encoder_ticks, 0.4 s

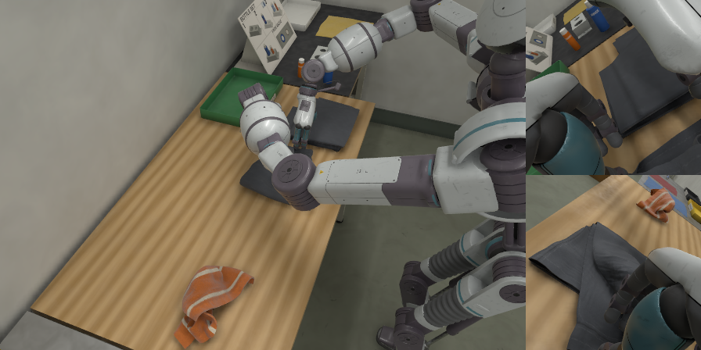R joints 94 65 -103 100 118 -47 -74, 585 -298 68, 1 0 -100, 1 100 0, 25, tips 21 35 153, 30 80 154, 6 81 154. L joints 80 -1 -75 59 81 -57 -41, 717 -300 71, 1 -1 -100, 1 100 -1, 25, tips 21 -36 153, 30 -81 154, 6 -81 155. Torso joints 515. Base. Camera 275 949 1136, 25 -67 -70, -94 -35 0
3112,2791,876,3187,3391,1509,1201,25,21,35,153,30,80,154,6,81,154,2958,2037,1196,2718,2973,1395,1581,25,21,-36,153,30,-81,154,6,-81,155,515,0,0,2048

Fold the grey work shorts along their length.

3146,2810,873,3213,3390,1489,1222,25,21,36,153,30,80,154,6,81,154,2980,2110,1220,2820,2985,1349,1617,25,21,-36,153,30,-81,154,6,-81,155,514,0,0,2048
